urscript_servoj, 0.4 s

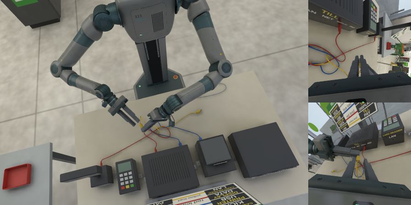R joints 14 60 -36 129 30 -33 73, 576 -225 987, 73 53 -44, 16 -76 -64, 31. L joints 60 14 -72 91 68 -50 81, 628 -185 976, 16 -74 -65, 15 -64 76, 7. Torso joints 803. Base. Camera 952 -88 2010, -42 0 -91, 22 97 -10
servoj([0.2397, 1.0524, -0.6320, 2.2459, 0.5311, -0.5752, 1.2714]) # right
rq_move(192) # right
servoj([1.0387, 0.2450, -1.2626, 1.5884, 1.1783, -0.8709, 1.4143]) # left
rq_move(241) # left
set_torso([0.803])
set_base([0.000, 0.000, 0.0000])

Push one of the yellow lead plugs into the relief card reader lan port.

servoj([0.2890, 0.9885, -0.6700, 2.1908, 0.5363, -0.5909, 1.2359]) # right
servoj([1.0383, 0.2358, -1.2629, 1.5733, 1.1940, -0.8564, 1.3763]) # left
rq_move(255) # left
set_base([0.000, 0.000, -0.0001])
